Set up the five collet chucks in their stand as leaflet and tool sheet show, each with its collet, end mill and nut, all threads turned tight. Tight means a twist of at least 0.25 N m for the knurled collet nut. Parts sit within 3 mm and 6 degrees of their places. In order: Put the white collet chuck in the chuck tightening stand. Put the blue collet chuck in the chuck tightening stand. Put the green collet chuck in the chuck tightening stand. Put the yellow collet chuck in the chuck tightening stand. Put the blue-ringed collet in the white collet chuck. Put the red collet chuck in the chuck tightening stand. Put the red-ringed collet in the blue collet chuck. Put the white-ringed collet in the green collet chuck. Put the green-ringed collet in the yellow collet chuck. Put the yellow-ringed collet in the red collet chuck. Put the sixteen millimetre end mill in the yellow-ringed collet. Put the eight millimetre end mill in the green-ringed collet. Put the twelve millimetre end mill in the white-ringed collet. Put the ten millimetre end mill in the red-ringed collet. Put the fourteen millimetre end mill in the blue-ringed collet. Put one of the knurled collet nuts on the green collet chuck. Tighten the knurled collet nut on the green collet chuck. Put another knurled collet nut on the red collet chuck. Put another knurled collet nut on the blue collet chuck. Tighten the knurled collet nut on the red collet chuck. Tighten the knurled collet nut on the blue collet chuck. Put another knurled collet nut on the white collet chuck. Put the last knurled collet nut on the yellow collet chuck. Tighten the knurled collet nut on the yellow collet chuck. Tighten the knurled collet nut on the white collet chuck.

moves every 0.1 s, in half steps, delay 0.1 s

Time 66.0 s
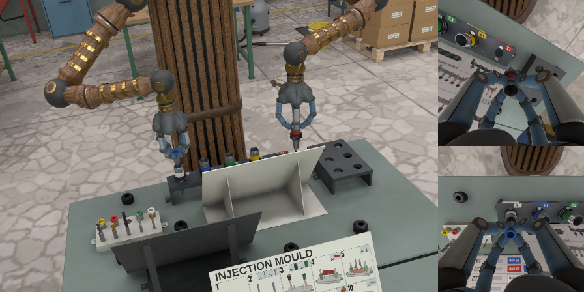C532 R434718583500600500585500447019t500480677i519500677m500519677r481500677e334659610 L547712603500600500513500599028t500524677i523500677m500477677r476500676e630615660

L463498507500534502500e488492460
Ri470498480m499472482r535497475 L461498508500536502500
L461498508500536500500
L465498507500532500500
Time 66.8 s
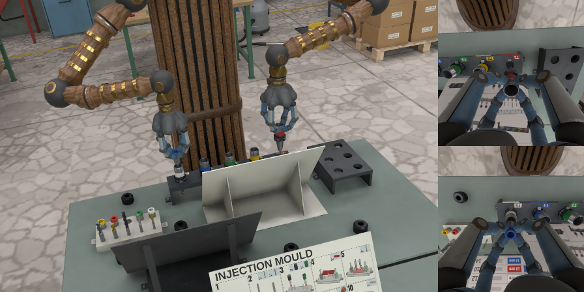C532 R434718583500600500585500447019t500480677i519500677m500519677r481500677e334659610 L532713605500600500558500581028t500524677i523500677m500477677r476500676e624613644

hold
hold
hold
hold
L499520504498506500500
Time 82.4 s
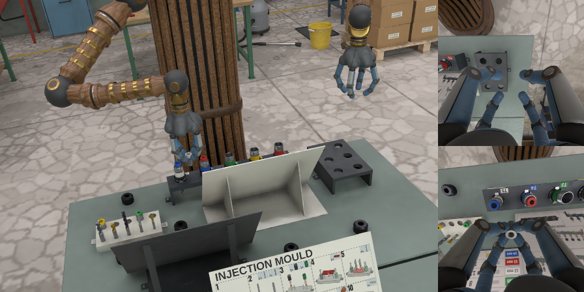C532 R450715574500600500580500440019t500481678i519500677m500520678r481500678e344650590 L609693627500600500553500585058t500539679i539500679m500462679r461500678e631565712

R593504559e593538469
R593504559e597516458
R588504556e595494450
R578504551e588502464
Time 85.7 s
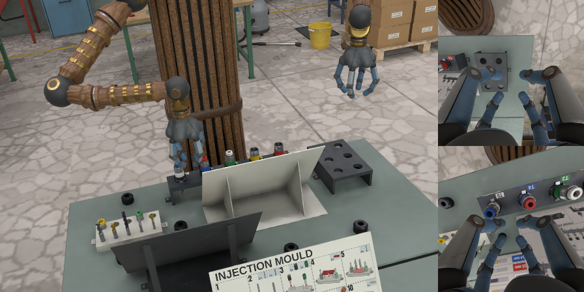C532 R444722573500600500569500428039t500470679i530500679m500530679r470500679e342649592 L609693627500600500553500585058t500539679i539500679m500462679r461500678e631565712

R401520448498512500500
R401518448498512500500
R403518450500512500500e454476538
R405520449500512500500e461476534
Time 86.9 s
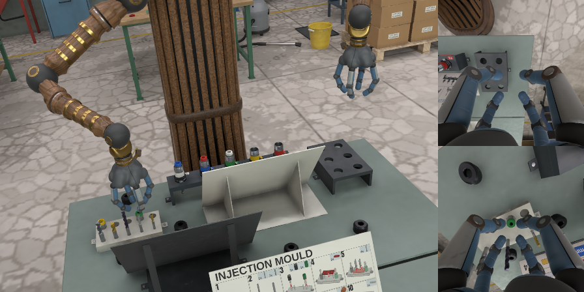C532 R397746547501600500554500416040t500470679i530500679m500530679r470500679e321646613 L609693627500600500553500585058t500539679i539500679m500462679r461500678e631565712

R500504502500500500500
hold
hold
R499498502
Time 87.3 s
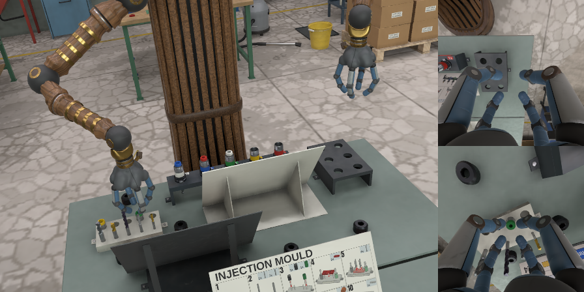C532 R397747547500600500554500416040t500470679i530500679m500530679r470500679e322646613 L609693627500600500553500585058t500539679i539500679m500462679r461500678e631565712

R499502502t500502500i498500500m500498500r502500500
R499520502t500504499i495500498m500495498r506500498
R498538500t500502500i498500500m500498500r502500500
R498540500t500506501i494500501m500494501r506500501
R499534502t500509501i491500501m500491501r509500501e511510493
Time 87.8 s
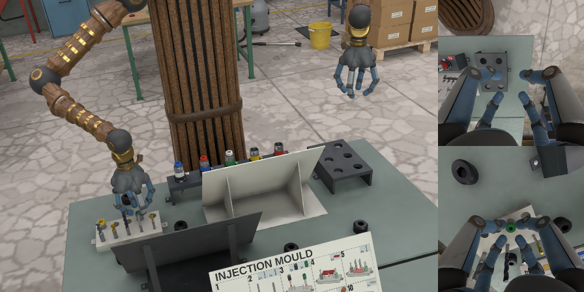C532 R397752547500600500554500416033t500473678i527500678m500526678r474500678e323649614 L609693627500600500553500585058t500539679i539500679m500462679r461500678e631565712

R500520502t500508497i489500495m500489495r512500495e507504494
R499504502498498500500t500502499i498500499m500498499r502500499
Rt500506497i494500497m500493497r506500497
R498498500500500500500t500513494i483500492m500483492r517500492
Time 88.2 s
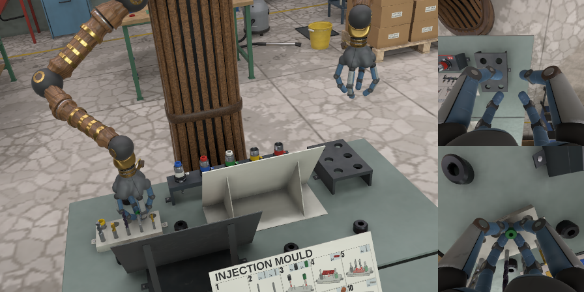C532 R398757547500600500555500416022t500479678i521500678m500521678r479500678e325650613 L609693627500600500553500585058t500539679i539500679m500462679r461500678e631565712

R498498500t500522488i470500482m500470482r530500482
R499496502500502500500t500526484i465500476m500464475r536500475
R499492502t500524485i467499478m501466477r534500477
R498482500t500522486i469499479m502467478r532501478
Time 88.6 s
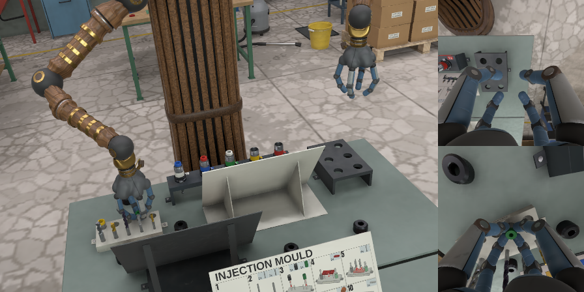C532 R397756547500600500554500416019t500482678i519501677m499520678r480500678e325650613 L609693627500600500553500585058t500539679i539500679m500462679r461500678e631565712

R498456500t500521487i471498481m502469480r531501480
R499428502t500520488i472498482r530501481
R499404502m502470481
R500392502i473498483r529501481e476450487
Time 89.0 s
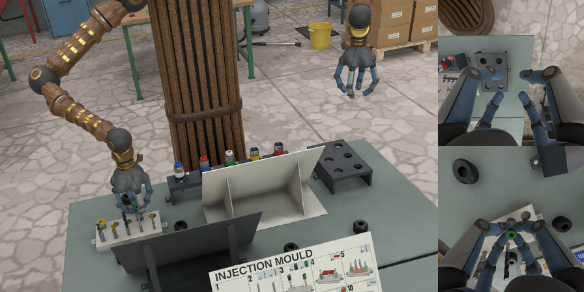C532 R397747547500600500554500416019t500482678i519501677m499520678r480500678e322646613 L609693627500600500553500585058t500539679i539500679m500462679r461500678e631565712

R503390503t500519488m502471481e479448482
R512396507r528501482e487456483
R541416523t500519489m502471482e502474475
R571442536e519494462
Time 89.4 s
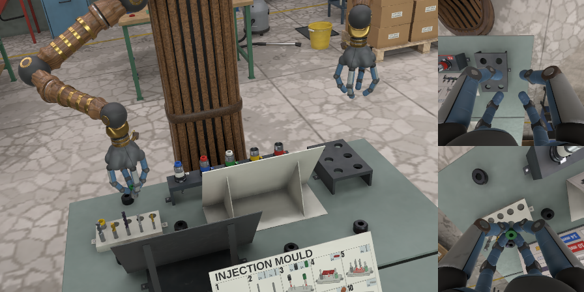C532 R399724548500600499554499416019t500482678i519501678m499520678r481500678e317636611 L609693627500600500553500585058t500539679i539500679m500462679r461500678e631565712

R592468545e536514454
R598484548e548526451
R599494550i474498484m502472482r528501483e554532452
R597496550e560532450
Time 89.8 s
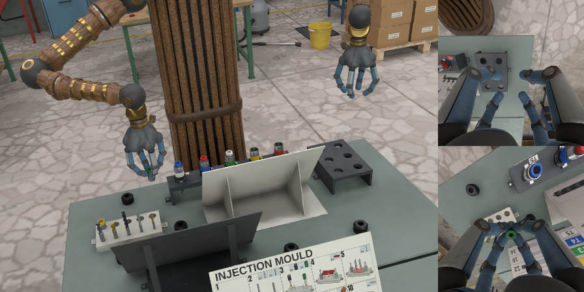C532 R417716556500600499554500416019t500481678i519500678m499520678r480500678e323638603 L609693627500600500553500585058t500539679i539500679m500462679r461500678e631565712

R597496550
R599496550
R597496550t500518489i475498484m501473483r526501483
R597496550
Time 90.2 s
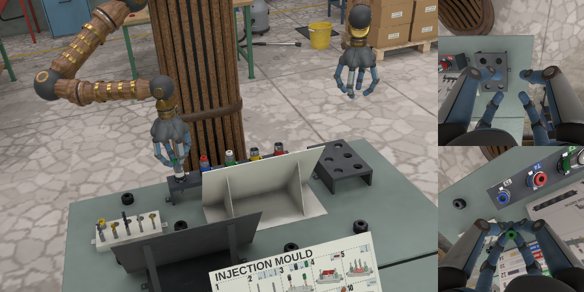C532 R439715567500600499554500416019t500481678i519500678m500520678r481500678e338645592 L609693627500600500553500585058t500539679i539500679m500462679r461500678e631565712

R596496548501498498500e588528456
R596496548
R595496551
R595496551
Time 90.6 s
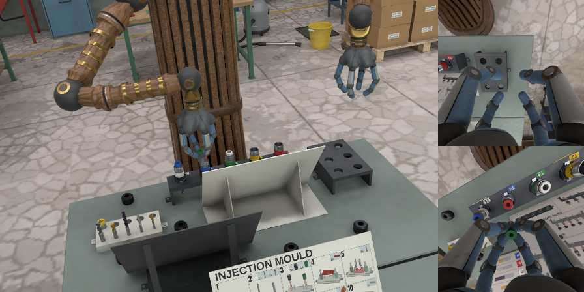C532 R461715577500600500555500416019t500481678i519500678m500520678r481500678e357652583 L609693627500600500553500585058t500539679i539500679m500462679r461500678e631565712

R595496551e604502456
R596496548e609482448
R596494548e610492462
R594496549e611508483
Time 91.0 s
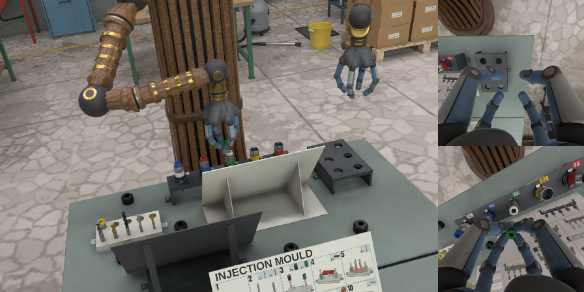C532 R482714588500600500555500416019t500481678i519500678m500520678r481500678e379654574 L609693627500600500553500585058t500539679i539500679m500462679r461500678e631565712

R590500546e604514495
R580506542500500498500e593512502
R555512530e563510505
R529514516e532508504
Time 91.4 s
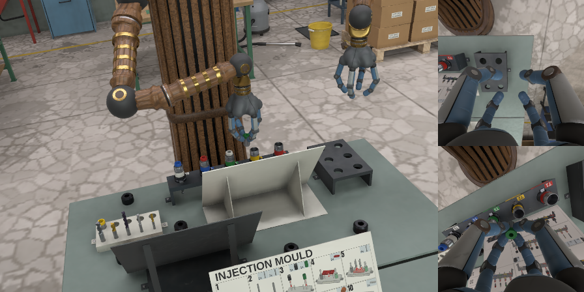C532 R503715597499600500555500416019t500481678i519500678m500520678r481500678e402657572 L609693627500600500553500585058t500539679i539500679m500462679r461500678e631564712

R510512508
R503506503
hold
R499498502
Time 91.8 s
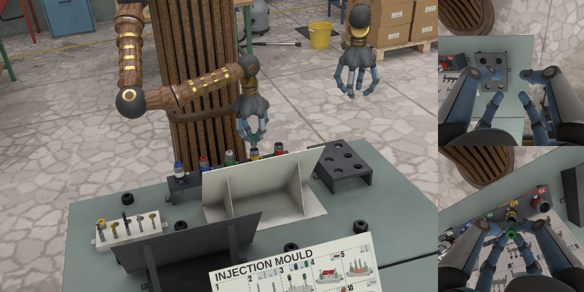C532 R507718599500600500555500416019t500481678i519500678m500520678r481500678e407658572 L609693627500600500553500585058t500539679i539500679m500462679r461500678e631564712

hold
hold
R497514503
R497530503
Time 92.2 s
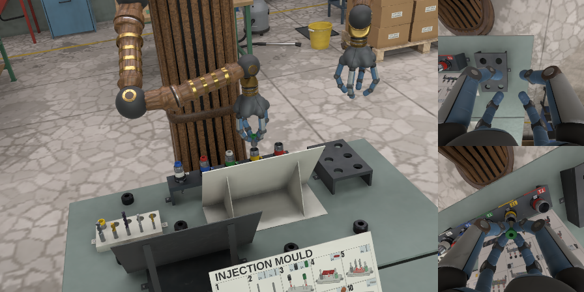C532 R508718600500600500555500416019t500481678i519500678m500520678r481500678e407658572 L609693627500600500553500585058t500539679i539500679m500462679r461500678e631565712

R496536501
R496534499
R496532501
R499528502t500514492i481498489m502479488r520502488e503504503
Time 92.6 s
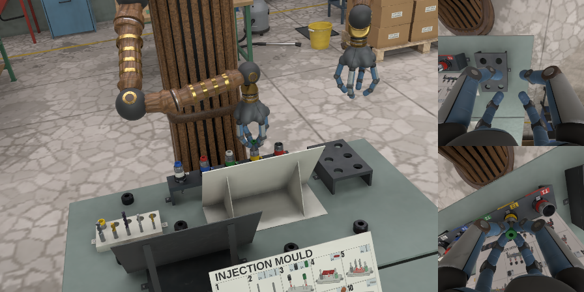C532 R507725600500600500555500416019t500481678i519500678m500520678r481500678e406661575 L609693627500600500553500585058t500539679i539500679m500462679r461500678e631565712

R499516502t500505498i493499497m501493497r507501497
Rt500499500i501500500m500501500r499500500
R497500503500500500500t500499500i501500500m500501500r499500500
R497496503t500498499i501500499m500501499r498500499
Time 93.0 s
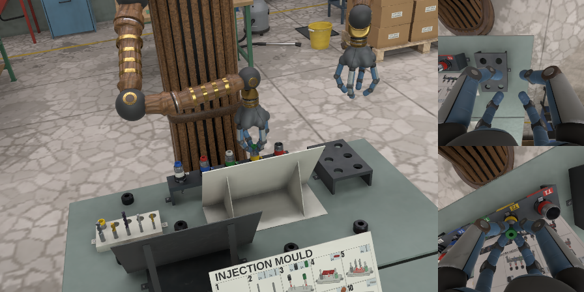C532 R507729600500600500555500416021t500480679i521500679m500521679r480500678e406661575 L609693627500600500553500585058t500539679i539500679m500462679r461500678e631565712

R496470501t500498499i501500499m500502499r498500499
R491442498t500494500i505500500m500505500r495500500
R464434488500496500500t500492500i508500500m500507500r493500500
R434442475500494500500t500494501i507500501r494500501e441468479
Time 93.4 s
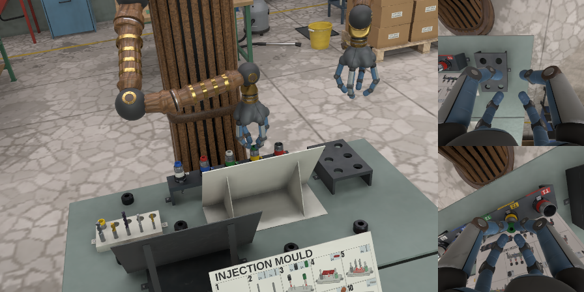C532 R507723599500600500555500416027t500477678i523500678m500524678r477500678e405660574 L609693627500600500553500585058t500539679i539500679m500462679r461500678e631565712

R411468464500492500500r496500501e414470486
R399494459500490502500m500502501e399476498
R397508458500490502500e394476506
R397510458500490502500e396472511
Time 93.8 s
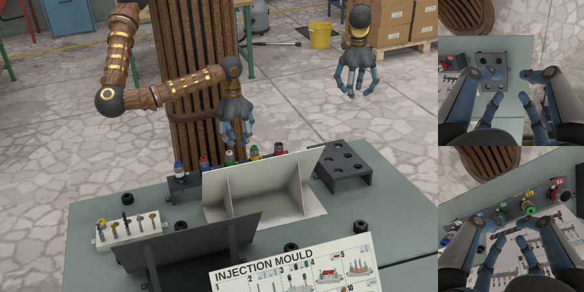C532 R490716592501600500560499420039t500471679i529500679m500529678r471500679e387654572 L609693627500600500553500585058t500539679i539500679m500462679r461500678e631565712

R399510459500490502500e397470515
R399510459500490500500e398466521
R400512461500490500500e401464526
R397512460500490502500
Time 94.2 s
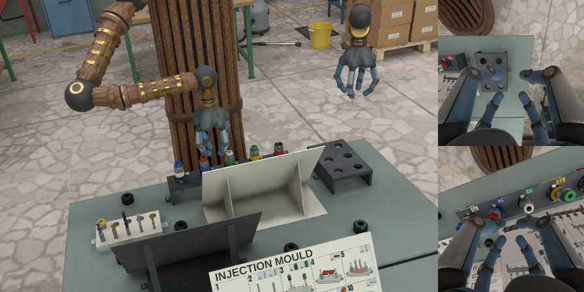C532 R468718583501600500566499425040t500471679i529500679m500530679r471500679e363648576 L609693627500600500553500585058t500539679i539500679m500462679r461500678e631565712

R397512460500490502500
R397512460500490500500
R399510459500490500500
R399510459500490502500e427454537
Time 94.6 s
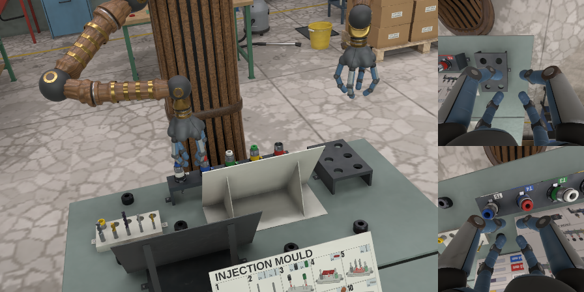C532 R446721574501600500572499430040t500471679i529500679m500530679r471500679e342640585 L609693627500600500553500585058t500539679i539500679m500462679r461500678e631565712

R399512459499490502500e432450535
R399512459498490500500
R399512459500490500500
R399512459500490500500
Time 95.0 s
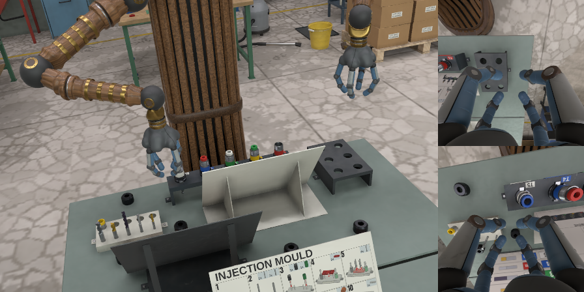C532 R424724565500600500577500436040t500471679i529500679m500530679r471500679e326630594 L609693627500600500553500585058t500539679i539500679m500462679r461500678e631565712

R399512459500490500500
R399510459500490500500e461460534
R399510459498490500500e466462531
R399512459498490500500e470466530
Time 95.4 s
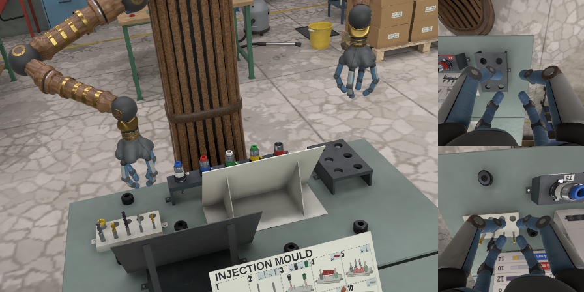C532 R402727556500600500582500443040t500471679i529500679m500530679r471500679e316622604 L609693627500600500553500585058t500539679i539500679m500462679r461500678e631565712

R400512461500490500500e476474529
R400512461500490500500
R402522460498490500500
R408534463498490500500
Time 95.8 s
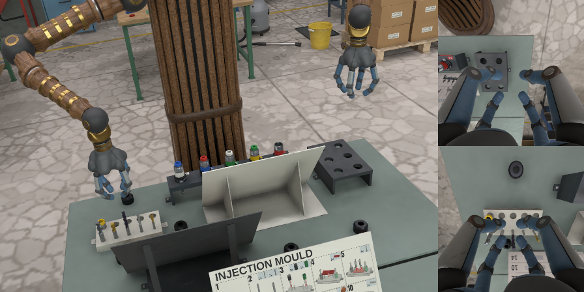C532 R380730546501600501586500449040t500471679i529500679m500530679r471500679e310616611 L609693627500600500553500585058t500539679i539500679m500462679r461500678e631565712

R432552474499492502500
R459566483e511532495
R482560494e514530490
R496540501
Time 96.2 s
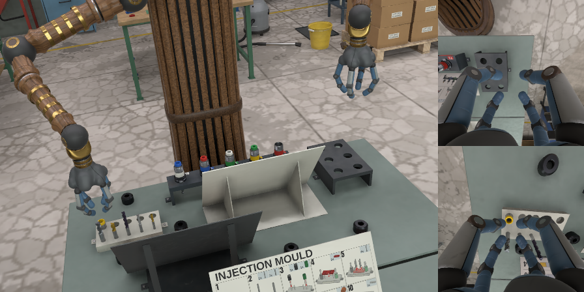C532 R365741540500600500589500454040t500471679i529500679m500530679r471500679e310619613 L609693627500600500553500585058t500539679i539500679m500462679r461500678e631565712

R503522503498500500500
R501510504
R499502502
hold
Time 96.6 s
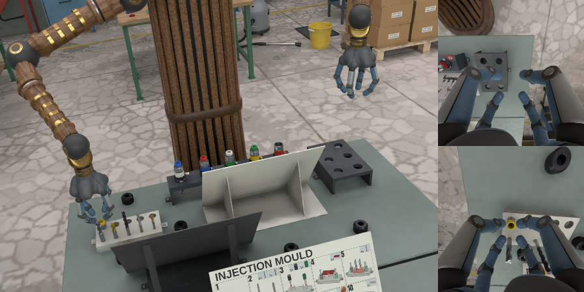C532 R364747540500600500589500454040t500471679i529500679m500530679r471500679e311623612 L609693627500600500553500585058t500539679i539500679m500462679r461500678e631565712

hold
hold
hold
R502498501
hold
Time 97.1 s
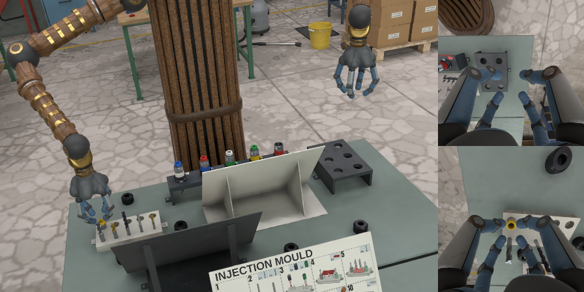C532 R364747540500600500589500454040t500471679i529500679m500530679r471500679e311623612 L609693627500600500553500585058t500539679i539500679m500462679r461500678e631565712

hold
hold
R500520502500490500500t500502499i498500499m500497499r502500499
R500540502500482500500t500506497i492500496m500491496r508500496
R502542501500486500500t500505500i496500500m500495500r505500500
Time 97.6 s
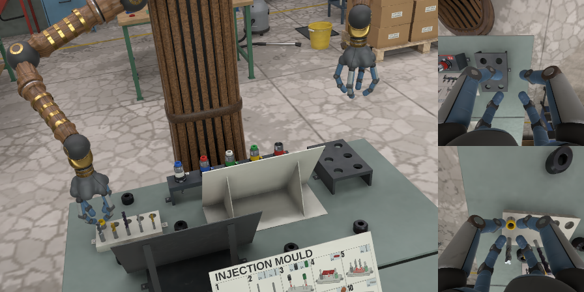C532 R365749540500600500590500457039t500471679i529500679m500530679r471500679e312624612 L609693627500600500553500585058t500539679i539500679m500462679r461500678e631565712

R500534502t500509501i492500501m500492501r508500501
R499518502t500502499i497500499m500496499r503500499
Rt500513493i481500490m500480489r519500490
R500498502t500519487i472500481m500471480r528500481
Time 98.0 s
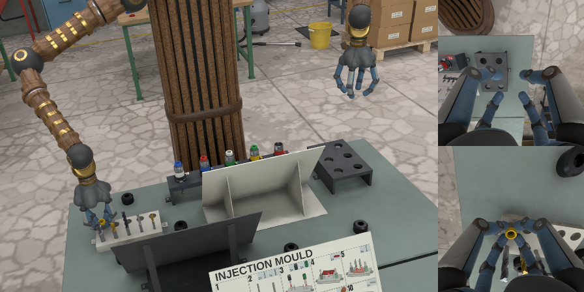C532 R365757540500600500593500463023t500479679i522500678m500522679r478500678e314628610 L609693627500600500553500585058t500539679i539500679m500462679r461500678e631565712

Rt500518489i475500484m500474483r526500483
hold
Rm500476484
R500492502i475500484m500475483
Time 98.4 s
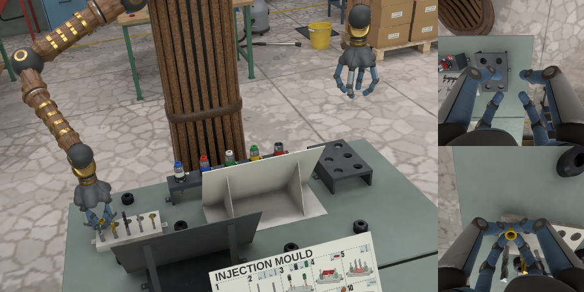C532 R365757540500600500593500463019t500480676i519500676m500519676r481500676e314628611 L609693627500600500553500585058t500539679i539500679m500462679r461500678e631565712

R500482502t500518489m500474483r526500483
R499456502i474500483
R499430502t500519488m500473482r527500481e484456500
R498408500t500520487i472499481m500471481r529500480e479436499
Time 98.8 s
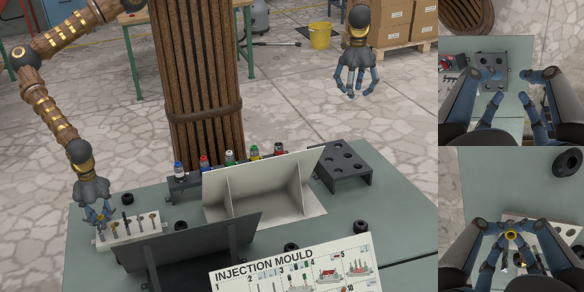C532 R365750540500600500593500462019t500480676i519500676m500519676r481500676e313626611 L609693627500600500553500585058t500539679i539500679m500462679r461500678e631565712

R500396502i471499480m500471480
R508394506
R521400511
R550424520e499462488
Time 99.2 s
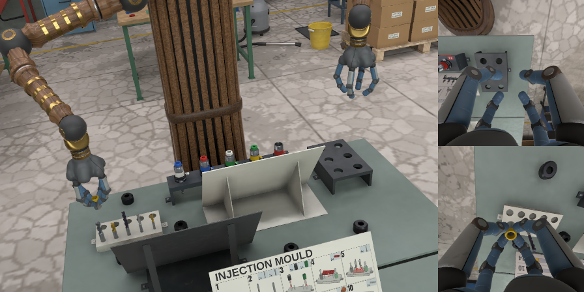C532 R366728540500600499593500463019t500480676i519500676m500519676r481500676e308612613 L609693627500600500553500585058t500539679i539500679m500462679r461500678e631565712

R578452532e510476473
R596476538
R599488541
R601494541
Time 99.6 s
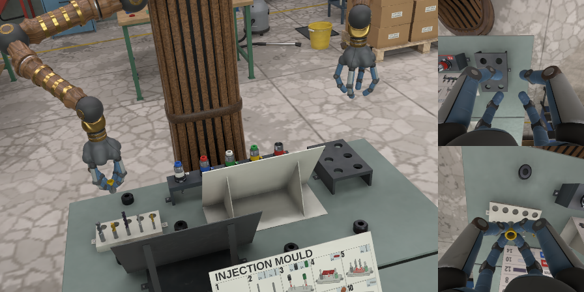C532 R384719547500600499593500462018t500480676i519500676m500519676r481500676e309606609 L609693627500600500553500585058t500539679i539500679m500462679r461500678e631565712

R599494541e534520453
R597494542
R599496543
R599496543501500498500
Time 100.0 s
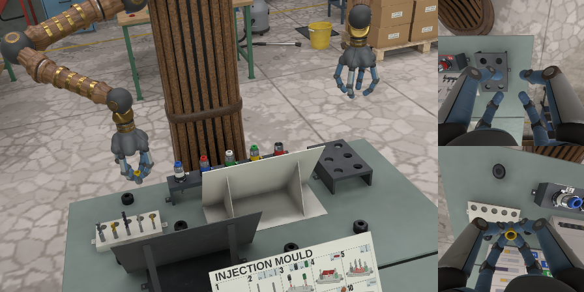C532 R405718555499600499593500462018t500480676i519500676m500519676r481500676e316611599 L609693627500600500553500585058t500539679i539500679m500462679r461500678e631565712

R599496541
R598496540e564530441
R599494541
R597494542
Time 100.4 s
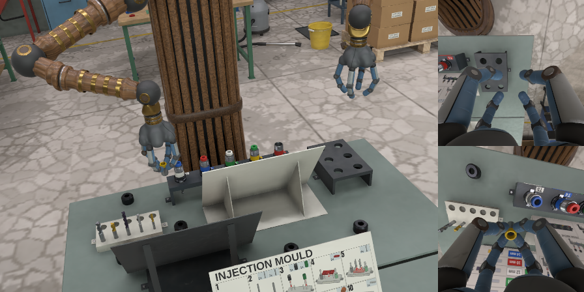C532 R428717564500600500593500462018t500480676i519500676m500519676r481500676e327619588 L609693627500600500553500585058t500539679i539500679m500462679r461500678e631565712

R597496542
R597494542
R597494542e592530448
R597494542
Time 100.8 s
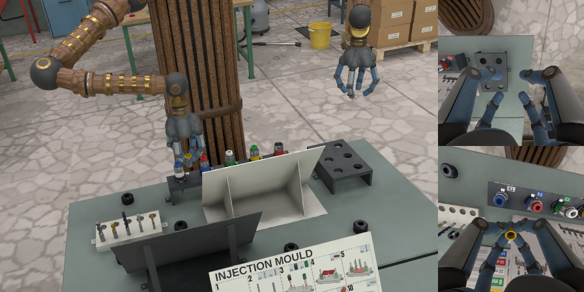C532 R449716573500600500593500462018t500480676i519500676m500519676r481500676e344627577 L609693627500600500553500585058t500539679i539500679m500462679r461500678e631565712

R597496542
R597496542
R596496540e607524467
R594494540
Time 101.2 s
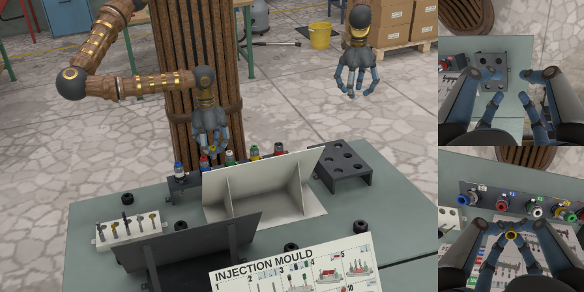C532 R471716581500600500593500462018t500480676i519500676m500519676r481500676e366634567 L609693627500600500553500585058t500539679i539500679m500462679r461500678e631565712

R595494542
R597494542i471498480m501472481
R597494542e613516491
R595496542e612510495
